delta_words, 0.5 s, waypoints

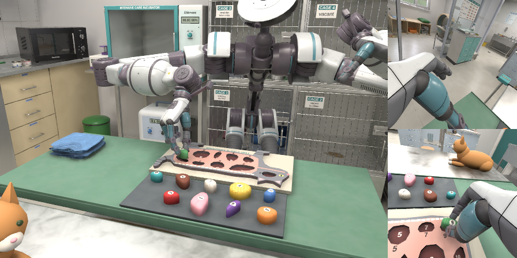R -40 410 972, 21 95 -25, -70 -3 -71, 5, tips 21 41 153, 23 78 155, 9 55 80. L 498 162 892, -49 66 -57, -73 5 69, 119, tips 21 13 152, 30 -130 154, 6 -130 154. Camera 473, 0 33 94, 100 0 0

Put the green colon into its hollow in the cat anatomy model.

R right 1 down 5 away 1 tipnear 1 cw 2 tipleft 1 close 5t501508498i501491498m500500500 L right 0
